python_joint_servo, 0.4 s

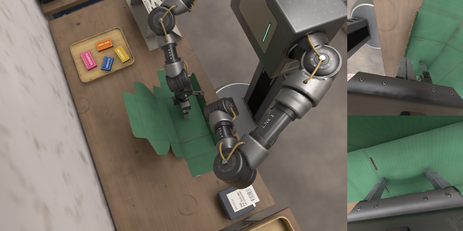R joints 70 -9 -124 76 -56 -15 0, 417 12 15, 5 0 -100, 4 100 0, 104. L joints 74 31 -119 131 -53 -40 84, 314 156 116, 8 -22 -97, 99 -4 9, 1. Torso joints 867. Base. Camera 557 524 1325, -6 -34 -94, -94 34 -6
right.servo_j([1.227, -0.150, -2.162, 1.335, -0.978, -0.260, -0.005])
right.gripper.move(0.104)
left.servo_j([1.292, 0.542, -2.081, 2.284, -0.930, -0.692, 1.474])
left.gripper.move(0.001)
torso.move(0.867)
base.move(0.000, 0.000, 0.000)

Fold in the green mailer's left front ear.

right.servo_j([1.199, -0.153, -2.184, 1.296, -0.946, -0.263, -0.041])
left.servo_j([1.046, 1.029, -1.997, 2.261, -0.503, -0.547, 0.709])
left.gripper.move(0.000)
torso.move(0.866)
